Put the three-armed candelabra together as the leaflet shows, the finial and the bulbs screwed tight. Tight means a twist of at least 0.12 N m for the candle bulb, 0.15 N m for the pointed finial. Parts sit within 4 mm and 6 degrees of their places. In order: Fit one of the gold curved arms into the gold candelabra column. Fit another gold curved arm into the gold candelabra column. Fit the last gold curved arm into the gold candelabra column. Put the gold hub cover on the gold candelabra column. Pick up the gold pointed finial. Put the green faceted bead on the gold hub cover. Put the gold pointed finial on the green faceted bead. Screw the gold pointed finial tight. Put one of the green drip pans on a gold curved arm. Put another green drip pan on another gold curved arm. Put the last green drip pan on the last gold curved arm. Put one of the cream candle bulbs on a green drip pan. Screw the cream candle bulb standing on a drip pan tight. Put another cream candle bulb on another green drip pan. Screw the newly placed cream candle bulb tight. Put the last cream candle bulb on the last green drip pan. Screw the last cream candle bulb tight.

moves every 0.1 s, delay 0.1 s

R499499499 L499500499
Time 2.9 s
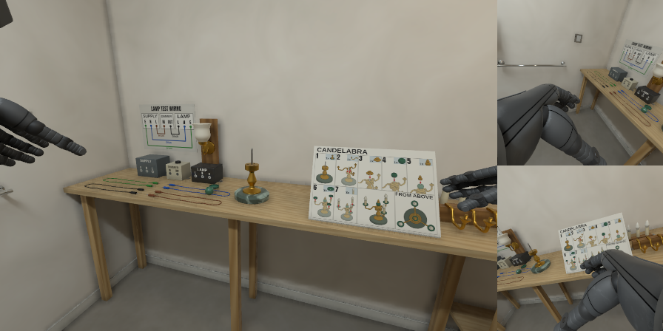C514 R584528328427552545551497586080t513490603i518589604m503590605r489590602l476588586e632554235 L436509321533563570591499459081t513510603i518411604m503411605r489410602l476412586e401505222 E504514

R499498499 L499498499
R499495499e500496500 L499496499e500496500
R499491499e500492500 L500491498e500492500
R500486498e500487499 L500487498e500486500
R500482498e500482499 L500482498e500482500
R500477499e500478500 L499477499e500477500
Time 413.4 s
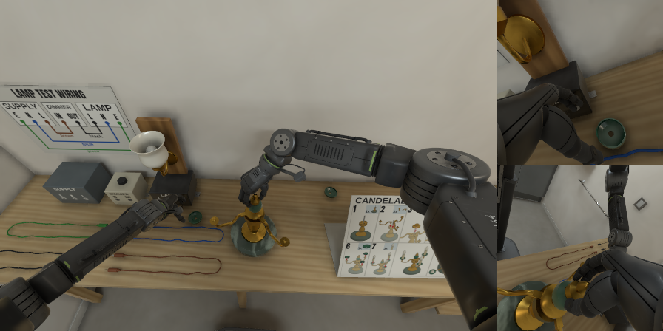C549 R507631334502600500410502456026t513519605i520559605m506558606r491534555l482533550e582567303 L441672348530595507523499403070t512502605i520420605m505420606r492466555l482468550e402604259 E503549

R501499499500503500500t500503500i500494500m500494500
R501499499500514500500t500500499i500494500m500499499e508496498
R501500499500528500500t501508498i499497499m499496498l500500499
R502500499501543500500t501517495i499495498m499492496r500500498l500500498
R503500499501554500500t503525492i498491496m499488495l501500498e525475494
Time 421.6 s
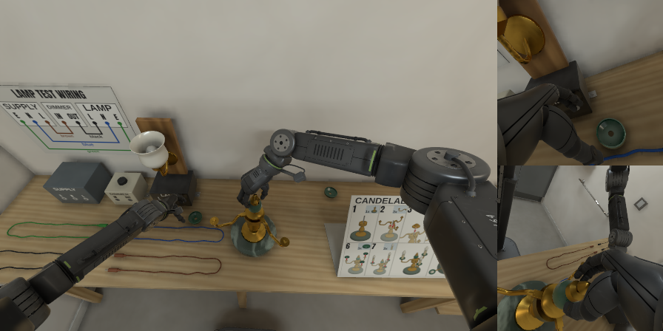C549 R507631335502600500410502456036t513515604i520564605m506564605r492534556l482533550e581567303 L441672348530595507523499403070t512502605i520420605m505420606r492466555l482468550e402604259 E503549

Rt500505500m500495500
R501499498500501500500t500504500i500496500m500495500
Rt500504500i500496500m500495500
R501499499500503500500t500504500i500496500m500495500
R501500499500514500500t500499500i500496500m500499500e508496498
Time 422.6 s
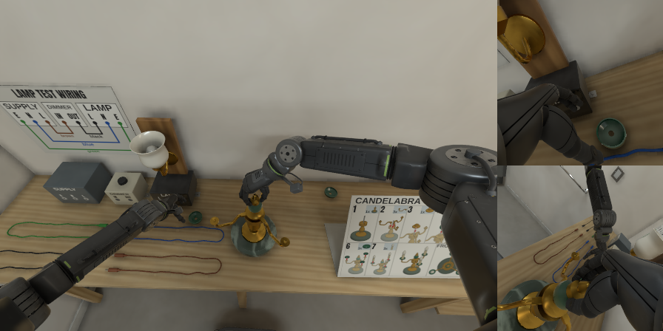C549 R507632335504600499400504495021t512522604i520556605m505556606r492534555l482533550e588563301 L442672348530595507523499403070t512502605i520420605m505420606r492466555l482468550e402604259 E503549

R500499495500556503500m500487494l501500498e515516489
R499499496500561502500m499486494r500500498
R500499497501568502500t507520493m499487494r500500498l501500498
R500498497502573502500m499485494r500500498l500500498e483537498
R500499497502575502500t509520493m499486495r500500498l500500498e468522509
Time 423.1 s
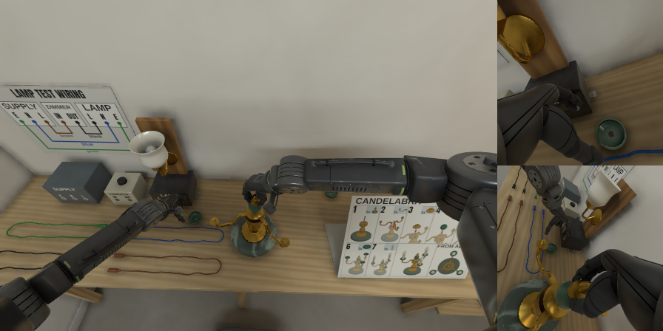C549 R507631333502600496428504570019t508523604i520555605m505557605r492534552l483533547e593567297 L441672348530595506523499403070t512502605i520420605m505420606r492466555l482468550e402604258 E503549

R498499497501573501500e451488525
R496499496501570501500t507519494m499485494r500500498l500500498e431446537
R498499497501569499500e413418537
R500499498501571498500t506518494m500485495r500501498l500501499e401416525 Le501500503
R503499499501574497500t503514495e403435510
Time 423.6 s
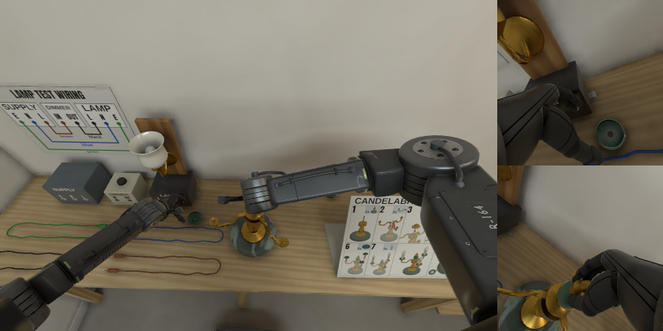C549 R505632333496600497519504598018t513527603i520555605m504560606r492534549l482533544e573559306 L441672348530595506523499403070t512502605i520420605m505420606r492466555l482468550e401604258 E503549

R503498498501576498500m500481494e413456498
R502498498501577499500t501514495i498487496m500480493r499501499l500501499e424473491
R502499497500576499500e435487488
R500498497500572500500t498516494i498488496m499483493e445495487
R498498496500564500500t497518494i498490497m499485494r500501499e454502488
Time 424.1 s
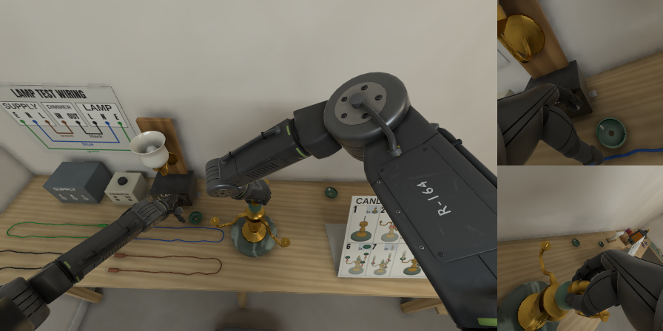C549 R507632334497600501590502543018t517525604i520554605m506557606r492535548l482534543e541540307 L442672348530595506523499403070t512502605i520420605m505420606r492466555l482468550e403604259 E503549

R497498496501548501500e469503491
R497498496501528501500e481504495
R497498496500513501500t496518493m499486494e489503497
Re493502498
hold
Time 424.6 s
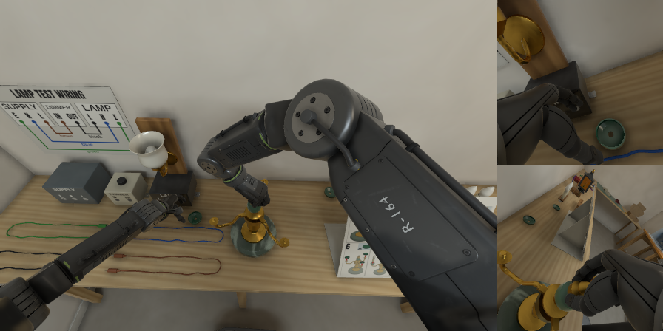C549 R507631335499600503596502473018t516524604i520554605m506556606r492536547l482535543e529539303 L441672348530595506523499403070t512502605i520420605m505420606r492466555l482468550e402604258 E503549

Rt496518494i499490496
hold
R497499496500498500500t497512497i499493498m500489496
R498499496500493500500t499504499i499498500m500497499e503502501
R498499495500483500500t500499500i499501500m500501500e507501503
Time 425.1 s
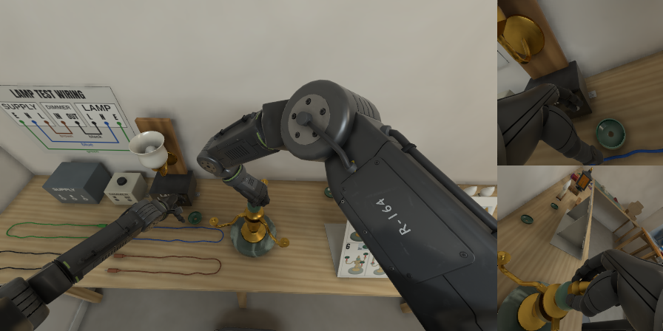C549 R507631335499600503596502472018t515525604i520554605m505556606r492536547l482535543e528539303 L441672348530595506523499403070t512502605i520420605m505420606r492466555l482468550e401604258 E503549

R499499495499466500500t500498500i499501500m500501500e519501507
R499499496499449500500t499498500i499501500m500501500e530499509
R500500497499438500500t499498500i499500500m500502500e541502511
R500500498500432501500t498494500i500505499m500506499r500500501l500500501e549508512
R499499498500431501500t498493500i500506499r500499503l500499503e557514511
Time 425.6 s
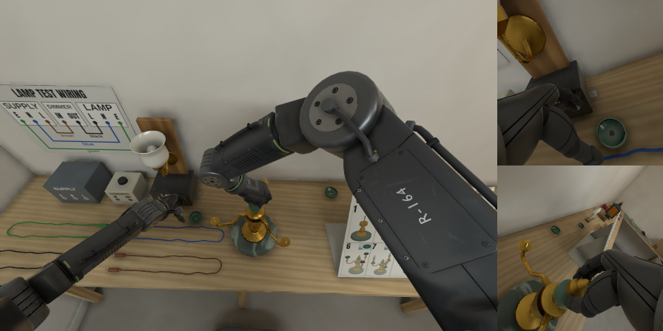C549 R507631334499600501599501511024t516522604i520559606m505559606r492536547l482535543e537539306 L442672348530595507523499403070t512502605i520420605m505420606r492466555l482468550e402604259 E503549

R499499498501431501500t498494500m500503499l500498505
R499498498501431501500i500502500r500498505e551500503
R500499497501430501500t499499500r500500503l500500503e556500499
R501499497500430500500r500500503l500500502
R502499497500430500500r500500503
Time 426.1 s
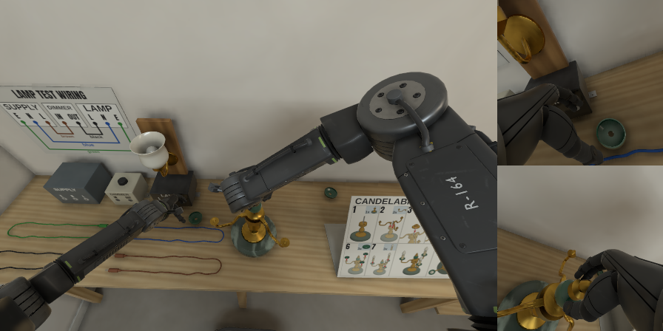C549 R506632334498600499540502592036t514515604i519564605m505564605r492534552l482533548e557541309 L442673348530595507523499403070t512502605i520420605m505420606r492466555l482468550e402604259 E503549

R502499498501430500500r500500502l501500501e542485492
R502499498500430501500l501500501
R502499498500430500500r500500501e517479493
R503499499500434500500l500500501
R504498499500450501500r500499501
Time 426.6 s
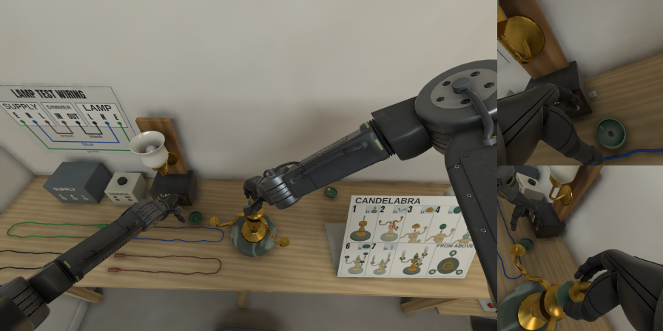C549 R506632334500600498447502585036t513515604i519564605m505564605r492534555l482533549e573535307 L441672348530595507523499403070t512502605i520420605m505420606r492466555l482468550e402604259 E503549

R503498500500466501500
R502498499500479501500
R502499500500484500500
R501499499500486500500
R500499500500487501500
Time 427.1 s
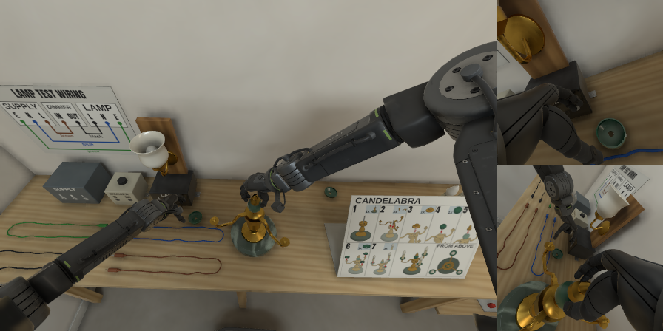C549 R507631334501600498412501547036t513515604i519564605m505564605r492534556l482533550e572530306 L441672348530595507523499403070t512502605i520420605m505420606r492466555l482468550e402604259 E503549

R500499499500487500500e496501501
R501500499500487500500
R503500498500487499500
R503500499500486499500
R502500499500475499500e508516502
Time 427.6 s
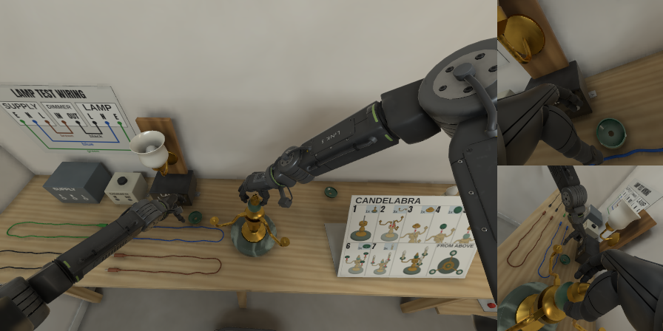C549 R506631334500600498405501532036t513515604i519564605m505564605r492534556l482533550e570530306 L442672348530595507523499403070t512502605i520420605m505420606r492466555l482468550e402604259 E503549

R501500499500458499500
R501500500500447500500
R502500500500446500500e502542505
R503500500500459500500
hold
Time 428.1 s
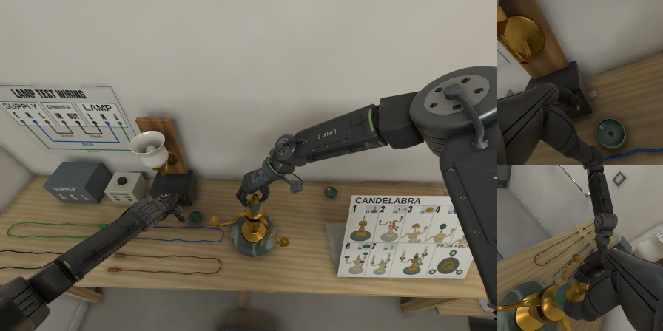C549 R506631334502600499403502476036t513515604i519564605m505564605r492534556l482533550e572540307 L441672348530595507523499403070t512502605i520420605m505420606r492466555l482468550e402604259 E503549

hold
hold
hold
R501499499
hold
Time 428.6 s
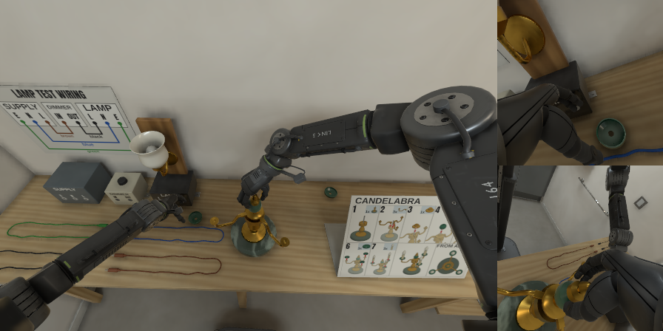C549 R507632334503600500410502457036t513515604i519564605m505564605r492534556l482533550e572545308 L442672348530595507523499403070t512502605i520420605m505420606r492466555l482468550e402604259 E503549

hold
Re493494501
Rt499504500i500495500m500495500
R500498499
Rt500504500i500495500m500495500
Rt500503500i500495500m500495500
Rt500503500i500495500m500495500
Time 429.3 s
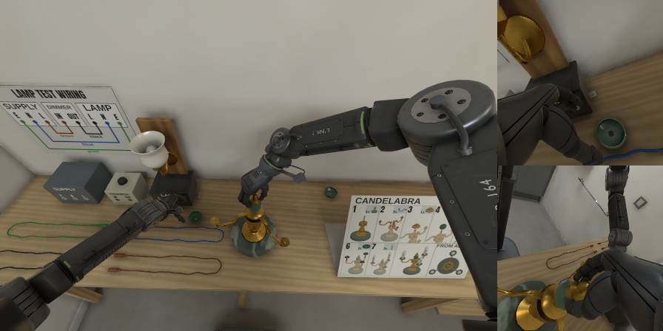C549 R507631334502600500410502457028t513519604i519559605m505559605r492534556l482533550e570543308 L442672348530595507523499403070t512502605i520420605m505420606r492466555l482468550e402604259 E503549

R501499499500501500500t500503500i500495500m500495500
R501499499500507500500t500498500i500495500m500495500
R501499499500519500500t500502500i500499500m500498500
R501500499500535500500t501511498i500496499m500495498r500500498l500500499
R502500498500552501500t502520495i499492497m499491496l500500498
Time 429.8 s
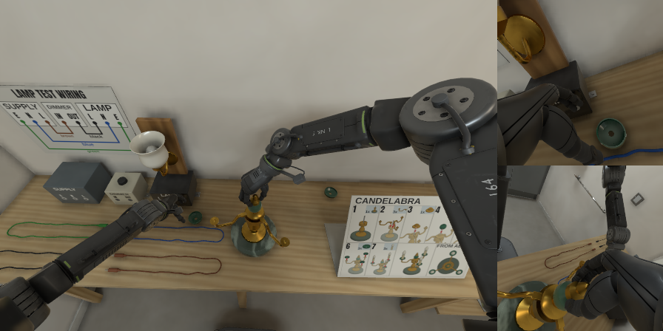C549 R507631334503600499407502464023t513519604i520554606m505555606r492534556l482533550e571542308 L442672348530595507523499403070t512502605i520420605m505420606r492466555l482468550e402604259 E503549

R502499498500556501500t502523493i499490496m499490495r500500497l501500498
R502499498500545501500t502523493i498489496m499488495l501500498
R502499498501530500500t503522493r500500498l501501498
R501499498501520500500r500500498
R500498499501516501500r500500498l500500498
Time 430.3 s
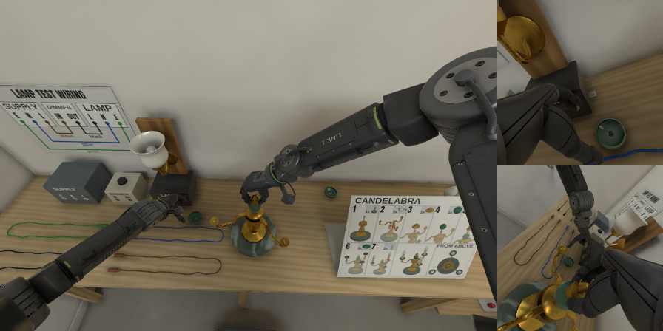C549 R507631334501600498402502522019t512522604i520553605m504554605r492533553l483533548e571532306 L441672348530595507523499403070t512502605i520420605m505420606r492466555l482468550e402604259 E503549

R501499498500514501500e496497500
R502499498500514500500r500500498l500500498e500500500
R502499498500514499500
R502499498500514499500
R502499498499514499500r500501498l500501498
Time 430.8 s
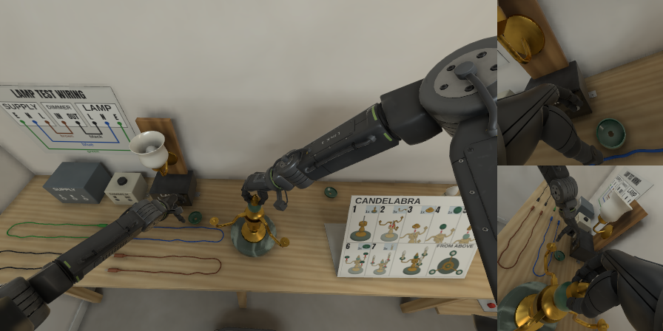C549 R506631334500600498410501543019t512522604i520553605m504554606r492533550l482534545e570530306 L441672348530595506523499403070t512502605i520420605m505420606r492466555l482468550e402604259 E503549

R502499498500514500500
R501499498500527501500e515515500
R500499497500546501500e525537501
R501500497500562501500r499501499e523552502
R501500497499571500500
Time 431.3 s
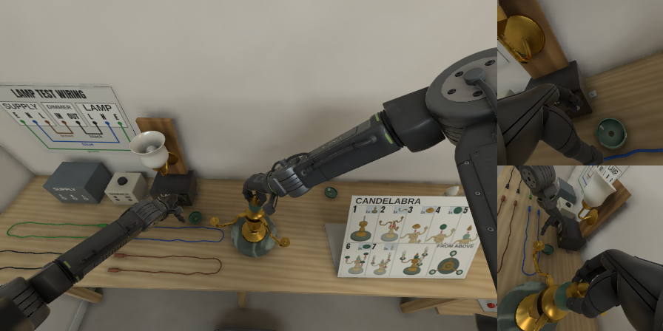C549 R507631334500600498429501571019t512522604i519552605m504554606r492534548l482535543e575534306 L442672348530595506523499403070t512502605i520420605m505420606r492466555l482468550e402604259 E503549

R501500496500574500500e480539508
R500500496500575500500e460525511
R500500496501575500500e443506510 Le501501502
R499499496501575500500m500486494r500501500e429491507
R499499496501575500500e423478501
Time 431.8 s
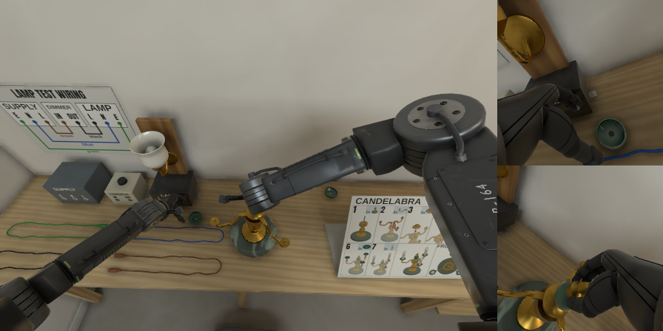C549 R507631334498600498522503598019t512523604i520554605m504555606r491535547l482535543e568548308 L442672348530595506523499403070t512502605i520420605m505420606r492466555l482468550e402604259 E503549

R499499496501575500500e425478496
R498499497501575500500e430483491
R498499497501575500500t500519493i498487496e438489488
R498499498501571500500e446496487
R497499498502563500500e455501487
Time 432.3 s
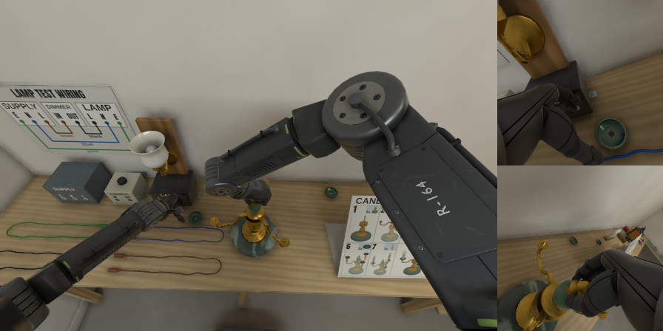C549 R507631334498600500595502531018t515523604i520555605m504555605r491536547l482535543e540539307 L442672348530595506523499403070t512502605i520420605m505420606r492466555l482468550e402604259 E503549

R497499498502546501500t497520493e468504491
R496499498502527501500
hold
R497499498
hold
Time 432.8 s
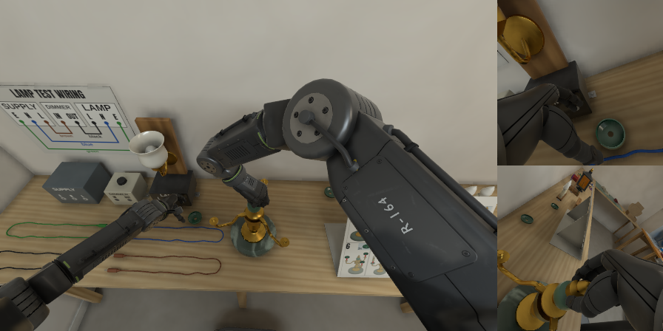C549 R506631334499600502596502472019t514523604i520554605m504555606r491536547l482535543e528539303 L441672348530595506523499403070t512502605i520420605m505420606r492466555l482468550e401604258 E503549

hold
R498499498500493500500t498513496i499491497m500491496
R498499498500484500500t500503499i500498499m500498499e506500502
R498499497500467500500t500499500i500501500m500501500e516498505
R499500497501451500500t499498500i499501500m500501500e529500509
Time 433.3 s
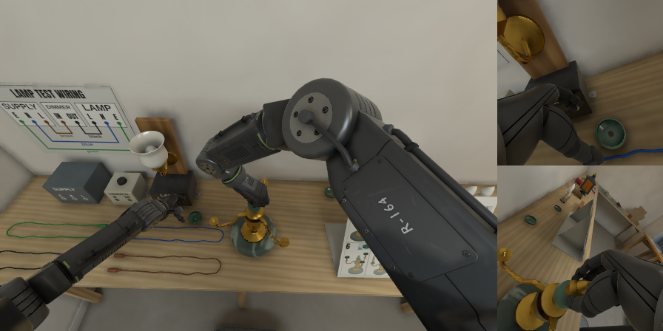C549 R507631334499600502598501480020t515523604i521556605m504556606r491536547l482535543e529539303 L441672348530595506523499403070t512502605i520420605m505420606r492466555l482468550e402604259 E503549

R500500498501439501500t498498500i499500500m500501500e540504512
R500500500501433501500t499497500i499500500m500502500e549507512
R499499501501431502500t499493500i500505499m500507499r500500501l500500501e556512511
R498499501501431502500t499494500i500505499r500497503l501498502e553506507
R498498500501431502500i500505499m501505499r500498505l500499504
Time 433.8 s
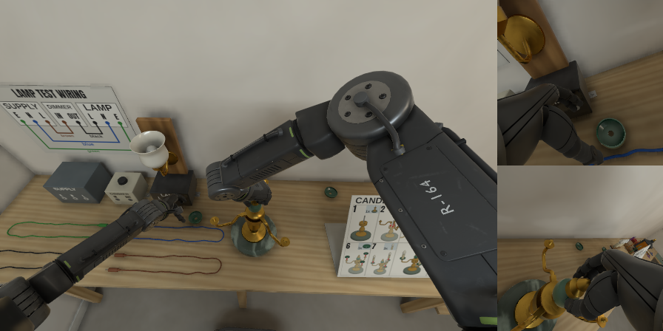C549 R507632334498600499580502560030t513518604i520561605m504560605r491536548l482535543e544540308 L442672348530595506523499403070t512502605i520420605m505420606r492466555l482468550e402604259 E503549

R499499498501430501500i500502500m501502500l500499503e552497500
R500499497501430501500e565510497
R502499498501431501500i500499500r500500502l500500501e570517493
R503499499501431501500l500500501e567515489
R503499500501431501500r500500502e556508487
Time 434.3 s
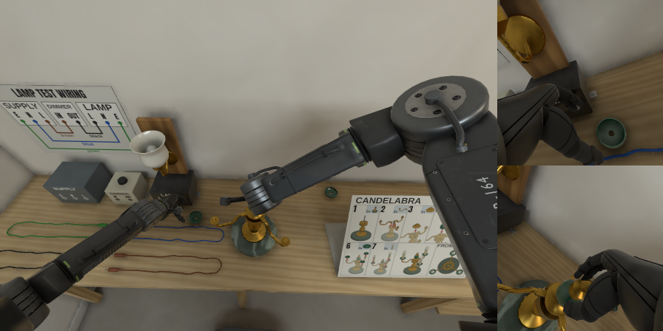C549 R507631334499600498505503600036t513515604i520564605m505564605r491534552l482533547e567542309 L442672349530595507523499403070t512502605i520420605m505420606r492466555l482468550e402604259 E503549

R502499499500430501500r500500502l501500501e542502488
R502499499500433501500l501500501e526494491
R501499500501446502500l500500501e508487496
R500498502501462503500r500500501l500500501e495484500
R500497501501474502500l500500501
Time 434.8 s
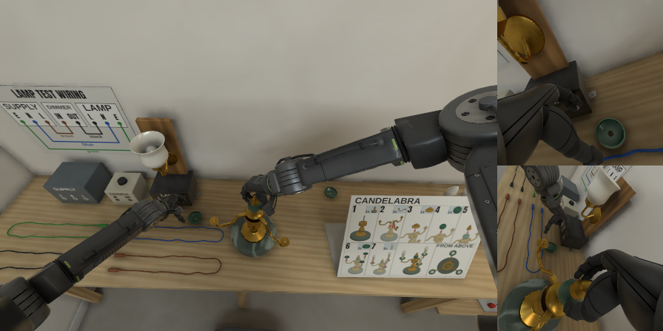C549 R507632333502600497420504560036t513515604i520564605m505564605r492534555l482533548e582542305 L441672348530595507523499403070t512502605i520420605m505420606r492466555l482468550e402604259 E503549

R500498502501481501500e479480504
R500499502501484501500l500500501e501503500
R501499501501484500500e516523497
R502499499500483500500
R502499497500479500500e523541493 Le501500502
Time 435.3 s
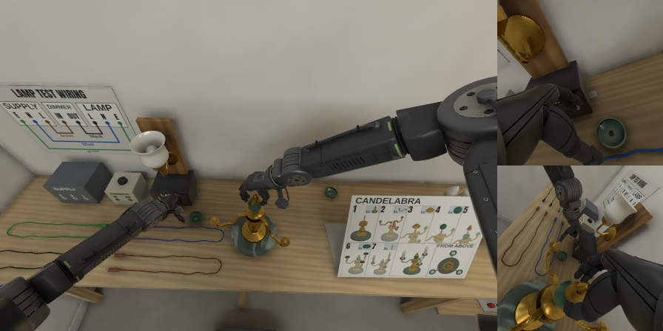C549 R507632335502600498408502539036t513515604i520564605m505564605r492534556l482533550e581540305 L442672348530595507523499403070t512502605i520420605m505420606r492466555l482468550e402604259 E503549

R501500498499467500500
R501500498499455500500
R501499498499448501500
R500498498499448502500
R499498498500461502500
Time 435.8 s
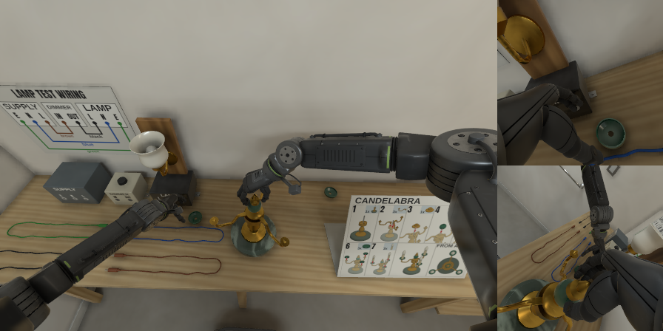C549 R507632335504600499401504485036t513515604i520564605m505564605r492534556l482533550e586558303 L441672348530595507523499403070t512502605i520420605m505420606r492466555l482468550e402604259 E503549

R500499498500477502500
hold
hold
hold
hold
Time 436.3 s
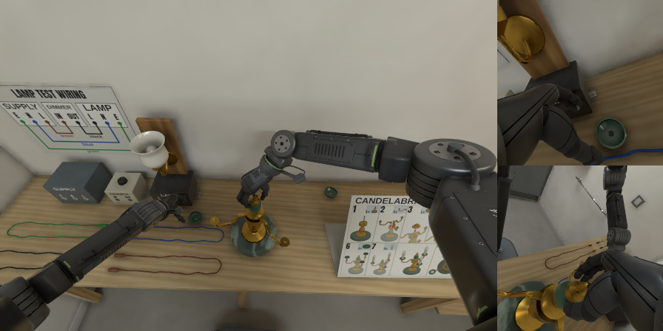C549 R507631334502600499409501459036t513515604i520564605m505564605r492534556l482533550e582563304 L442672348530595507523499403070t512502605i520420605m505420606r492466555l482468550e402604259 E503549

Rt500504500i500496500m500496500
hold
Rt500504500i500496500m500495500
R501499499500501499500t500503500i500496500m500495500
Rt500503500i500496500m500495500
R500499499500503500500t500503500i500496500m500495500
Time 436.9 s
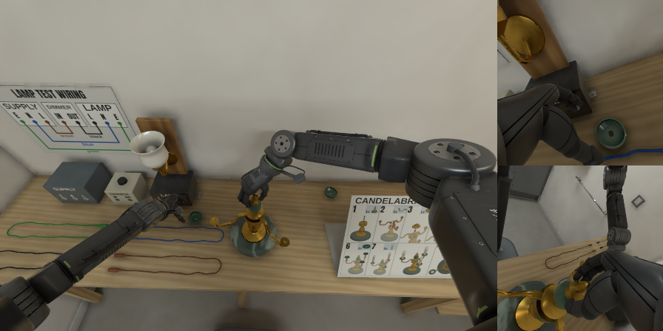C549 R507631334502600499409502459027t513519604i520559605m505558605r492534556l482533550e581563304 L441672348530595507523499403070t512502605i520420605m505420606r492466555l482468550e402604259 E503549

R500500499501514500500t499503500i500496500m500495500
R501500499501527500500t499499500i500496500m500501500e515491496
R502500498501540500500t499500500i500501500m500499499
R502500498500548501500t501509498i499497499m500495498r500500499l501500499e515465498
R501499498500551501500t502517496i498493498m500491497r500500497l501500498
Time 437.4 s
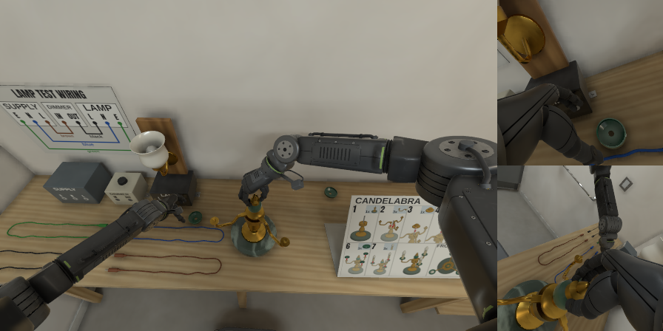C549 R507632335503600499402503482024t512519604i521555605m505556605r492534556l482533550e585561303 L442672348530595507523499403070t512502605i520420605m505420606r492466555l482468550e402604259 E503549

R502499498500546502500t502515496i499493498e490447506
R501499496500541502500l500500498e494469503
R501499495499536502500t503515496i499493498r500500498l500500498
R500499495499538501500t503516496i498492498m499491497r500500498
R500500496500549501500t505517495m499490496r500500498l500500498
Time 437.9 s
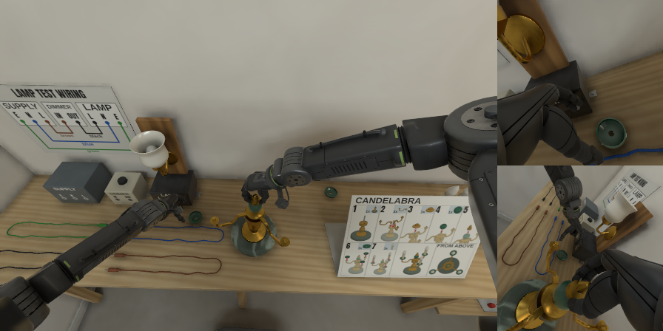C549 R507631334502600498410503543020t510522604i520554605m505555605r492533553l482533547e586546304 L442672348530595506523499403070t512502605i520420605m505420606r492466555l482468550e402604259 E503549

R500499497501562501500t507518495i499492498m500489496r500500498e503548495
R500499498502572501500t508519494i499490497m500488495r500500498l500501498
R500499497501576501500e468529509
R499500497501576501500t508519494m499486495r500501498e449504518
R498500496500575500500e423463526
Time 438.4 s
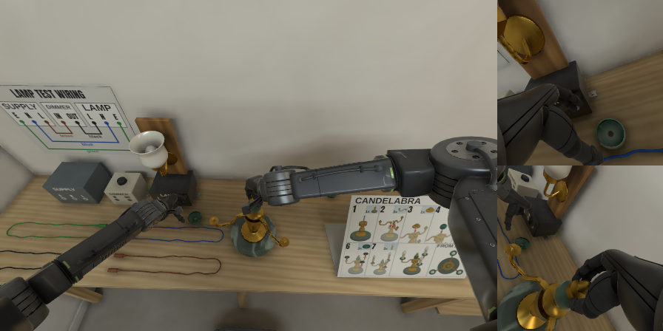C549 R507631334499600497470502595019t509523604i520555605m505556605r492533550l482534544e585562302 L441672348530595507523499403070t512502605i520420605m505420606r492466555l482468550e401603259 E503549

R498499496500575499500i498489496l500501499e407441523 Le502501502
R499499497500576498500e402439513
R499499497501577498500e408453501
R499499497501577498500t508518494r500501499l500500499e420469493
R499499498500576499500e431483489
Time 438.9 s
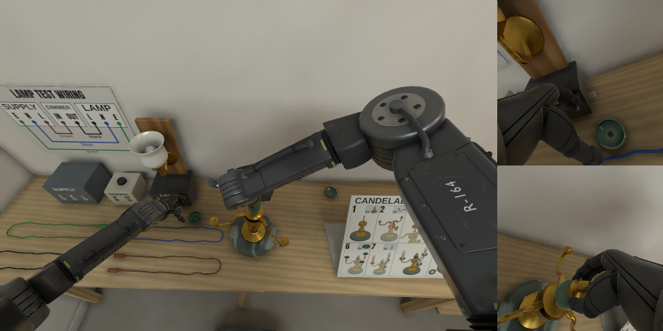C549 R506632334496600499558503581019t510524604i520555605m505556605r492534548l482535543e553544309 L441672348530595506523499403070t512502605i520420605m505420606r492466555l482468550e401604259 E503549

R498499498500574500500e443492487
R497499499500568500500e452500487
R497499499500558501500e463503489
R497498499500539501500
hold
